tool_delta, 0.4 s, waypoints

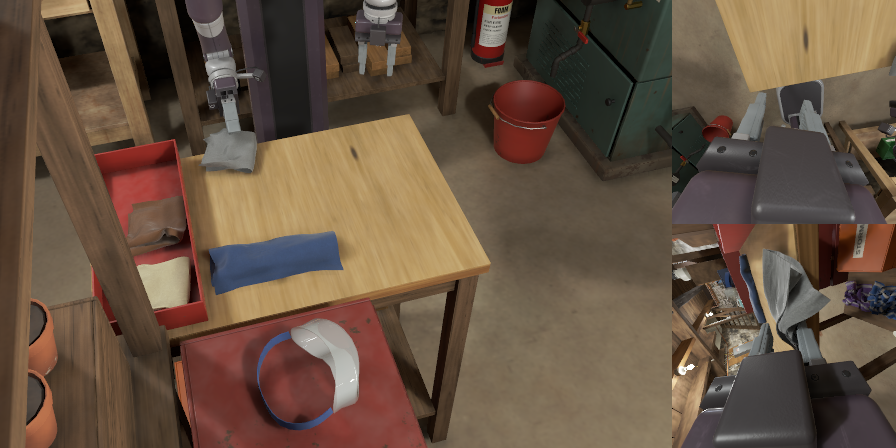R -264 1039 1246, 22 40 -89, -10 92 38, 36. L 64 895 1286, -4 100 -6, -99 -4 10, 50. Base. Camera 1874, -2 74 68, 100 3 0

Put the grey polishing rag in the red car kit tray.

R499495512496500500497 L500500500 B500500500
